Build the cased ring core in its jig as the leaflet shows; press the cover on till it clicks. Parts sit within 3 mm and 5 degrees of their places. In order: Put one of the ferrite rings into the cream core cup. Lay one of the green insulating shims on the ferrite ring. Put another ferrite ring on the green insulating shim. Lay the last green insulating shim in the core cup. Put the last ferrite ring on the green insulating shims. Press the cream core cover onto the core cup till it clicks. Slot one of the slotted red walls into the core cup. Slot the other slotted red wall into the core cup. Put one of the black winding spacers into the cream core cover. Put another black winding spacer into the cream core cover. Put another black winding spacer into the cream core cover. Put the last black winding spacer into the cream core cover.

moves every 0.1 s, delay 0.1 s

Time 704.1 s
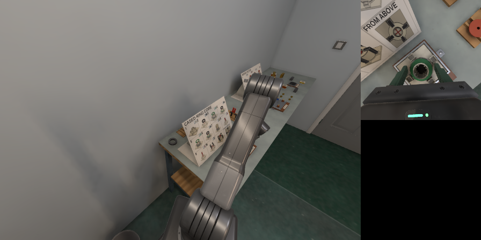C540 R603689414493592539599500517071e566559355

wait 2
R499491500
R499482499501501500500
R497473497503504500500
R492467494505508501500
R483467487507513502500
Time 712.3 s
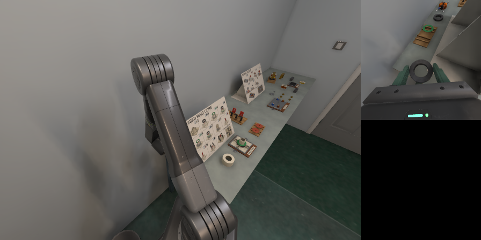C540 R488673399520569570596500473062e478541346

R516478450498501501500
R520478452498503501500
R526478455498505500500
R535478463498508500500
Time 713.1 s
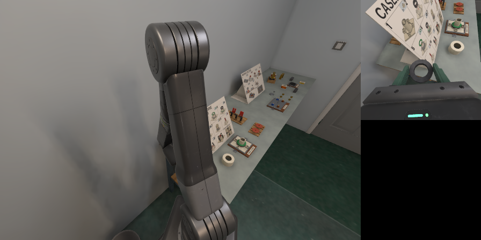C540 R514655369532572561589500453062e496520321

R554490519500515500500
R551493524499509502500
R549495525499504504500
R548496526500500504500
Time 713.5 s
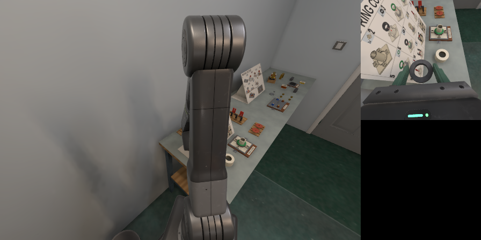C540 R536652377541574554579501439062e512517320

R548497527500497503500
R547500528500494501500
R546501528500493501500
R546503528501491500500
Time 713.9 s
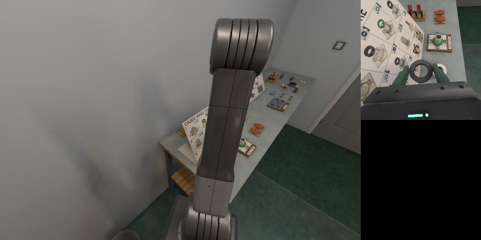C540 R557652389535576556582504443062e525519323

R547505528502490500500
R546508527502489499500
R545509525502488498500
R545512524503486497500
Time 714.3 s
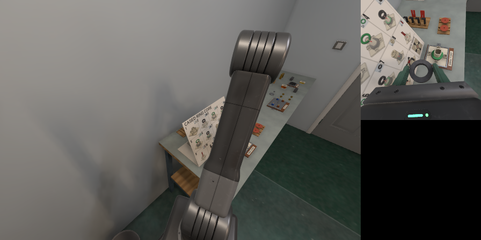C540 R577655401526574562590505457062e540524329

R544516523504486497500
R543522521505485497500
R539527519505485496500
R530531514505485497500
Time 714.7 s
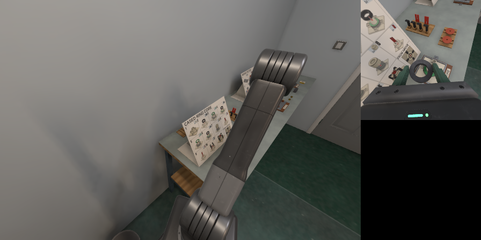C540 R596663411515570570597502477062e558535336

R520532510504486498500
R510527505502490499500
R502519501501494499500
R499509499
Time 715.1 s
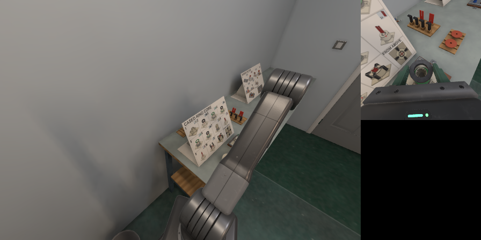C540 R604676415504566575600500494062e573550342

R499502499
hold
hold
hold
hold
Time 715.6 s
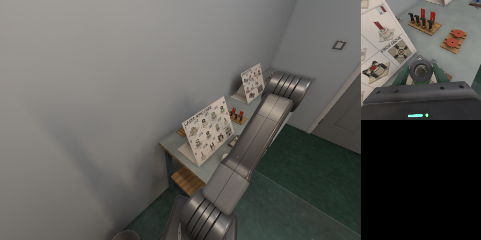C540 R604678415503566575600500496062e575552342

R498499500
R497499500
hold
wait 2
R499501499
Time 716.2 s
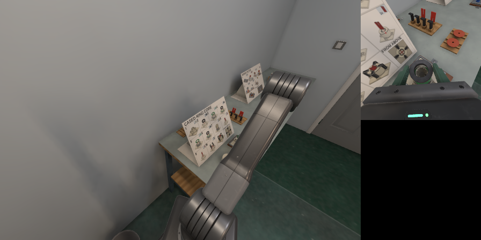C540 R604678415503566575600500496062e575552343

R499503499
R499506499
R499507499
R499510499
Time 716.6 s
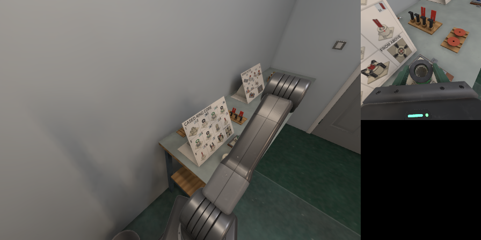C540 R604680415503566575600500496062e575553343

R499512499
R499513500
R499512500
R499508499
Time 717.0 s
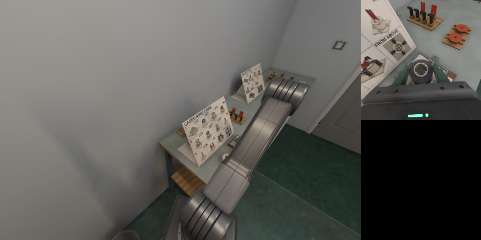C540 R604685415503566575600500496062e578558345

R499504499500500500510
R498501499500500500509
hold
hold
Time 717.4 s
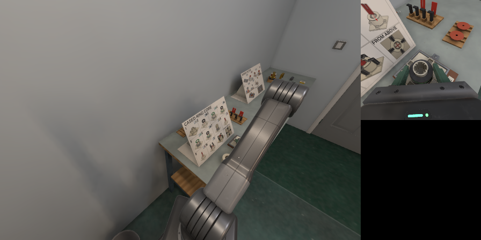C540 R604687415503566575600500496072e579560346

hold
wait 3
R499492500
R498482500500499500500
R494470501500496500500
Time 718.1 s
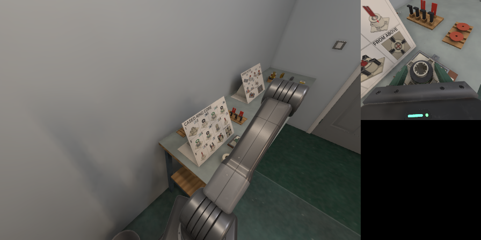C540 R603685415503566575600500496071e579559345

R489461503499493500500
R481456507498491500500
R473455510498491500500
R468457512497491499500
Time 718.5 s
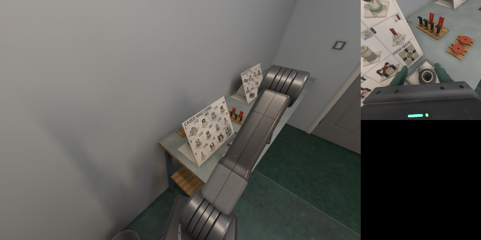C540 R598669417495567574600500506071e570548342

R466459513497490499500
R465460513497490500500
R465461513497491500500
R464461514497491499500
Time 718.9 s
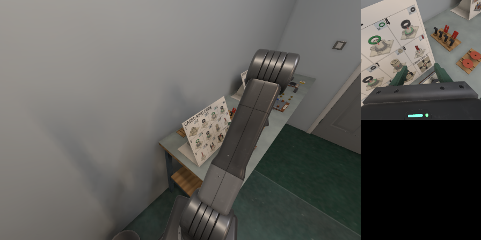C540 R583651423485570569598500521071e556536339

R464462514497491499500
R464463514497491499500
R463464515497491499500
R461466516496491498500
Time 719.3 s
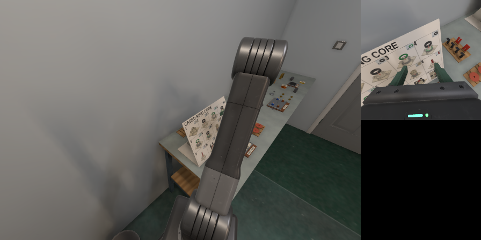C540 R568635429477574563594500533071e543529335

R460468517496490498500
R458472519496489498500
R457478521496489498500
R455485523496488498500
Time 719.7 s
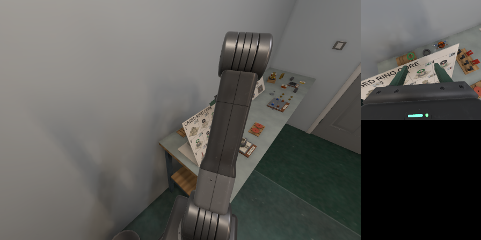C540 R551623437471579555588500547071e534526334

R455493525496488498500
R455503526496487497500
R457510526496486497500
R460519525496486497500
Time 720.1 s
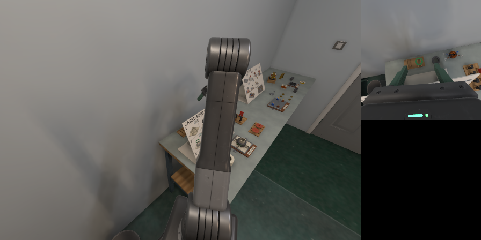C540 R531621448465583543578500563071e527529342

R464526524497485496500
R470535519497484496500
R478542514497484496500
R488548507497484496500
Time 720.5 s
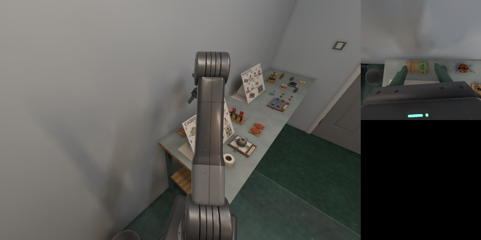C540 R517635458462588529561500579071e521541356

R495551502498483496500
R499552500499483497500
R500553499499482497500
R501553498499482497500
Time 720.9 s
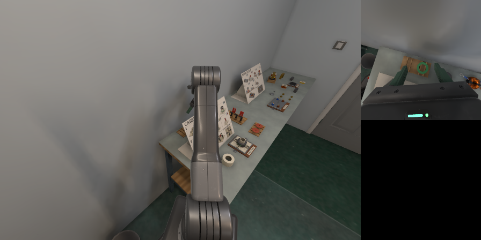C540 R515657459461590517539500592071e520556368

R501552498499482498500
R501547498500484498500
R501540499500486499500
R500529499500490500500
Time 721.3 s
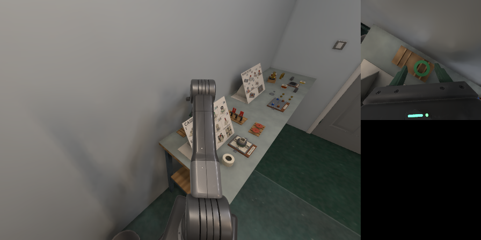C540 R515679459461592506515500599071e520572378

R501519499500493500500
R501508499
hold
hold
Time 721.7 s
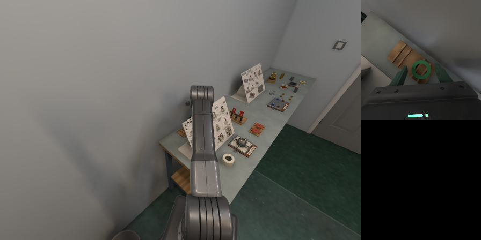C540 R515686459461592502506500600071e520581381

hold
hold
R501499498
hold
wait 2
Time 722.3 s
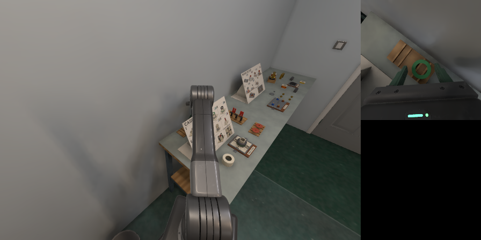C540 R515686459461592502506500600071e520581381

R501506499
R501513498
R500515498
R500511499
R500507499
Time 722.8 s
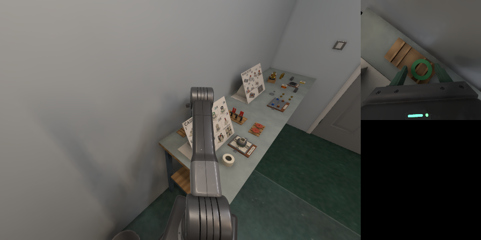C540 R515691459461592502506501600071e521584382

R500504499
hold
hold
R501498499501500500478
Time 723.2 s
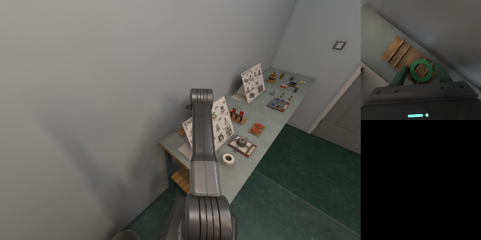C540 R515693459461592502506501600071e521585383

hold
hold
hold
hold
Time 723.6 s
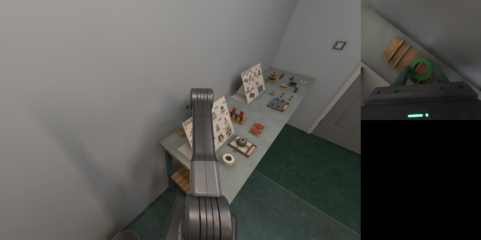C540 R515693459461592503506500600060e521585383

hold
R500499499500500500508
hold
hold
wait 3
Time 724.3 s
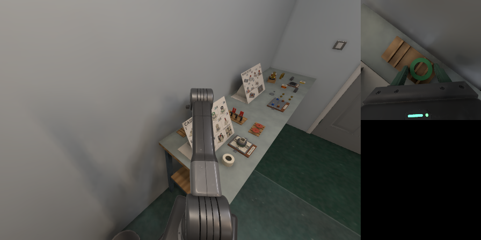C540 R515693459461592502506500600068e521585383

R499499499
R498500499
R498500499500500500481
hold
hold
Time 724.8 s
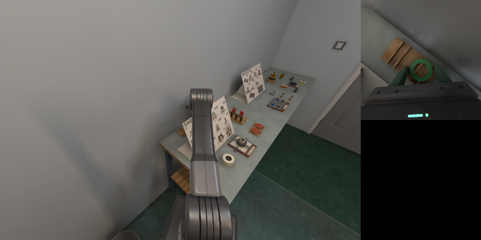C540 R515693459461592502506500600068e520585383

hold
hold
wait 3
R500491499
R500481499500499501500
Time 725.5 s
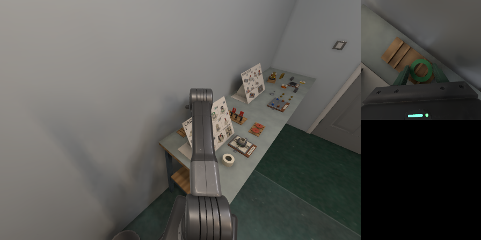C540 R515693459461592502506500600060e520585383

R500466499500499502500
R500456499500499502500
R500447499500500502500
R500445499500501503500
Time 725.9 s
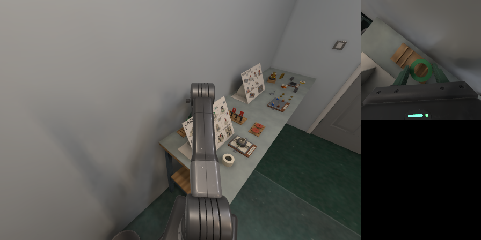C540 R514675459459591502505500600060e521574378

R500444499500503502500
R500444499500504502500
R500444499500505501500
R502445498500505501500
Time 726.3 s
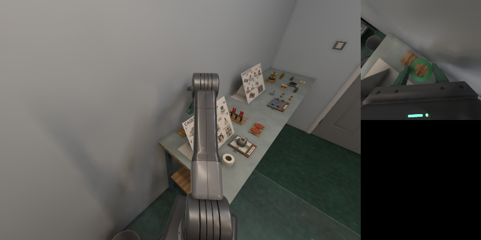C540 R514654459456590504510500600060e521564374

R504445496500506500500
R508445494500508500500
R514448489500509500500
R522453484500509500500
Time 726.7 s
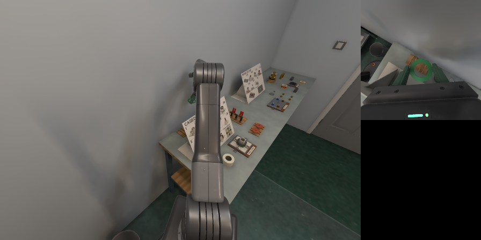C540 R517630457457590509520500598060e522552366

R531463478500510500500
R537472473500510500500
R542485471499511499500
R545495471499511499500
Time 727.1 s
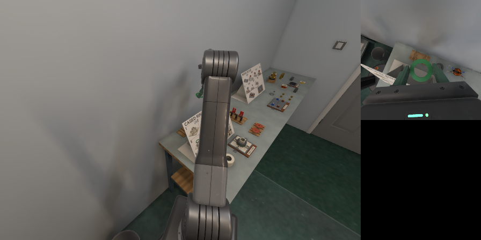C540 R530616448459590515535500594060e526540354

R546508473500512499500
R545516474500512499500
R543524477499512500500
R541530480499512500500
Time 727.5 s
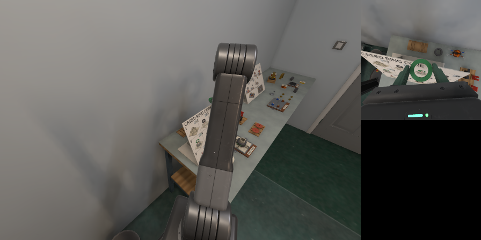C540 R550621437463590522551500586060e533534346

R540534482500513499500
R538535483500513499500
R537536483500512499500
R538536484500512499500
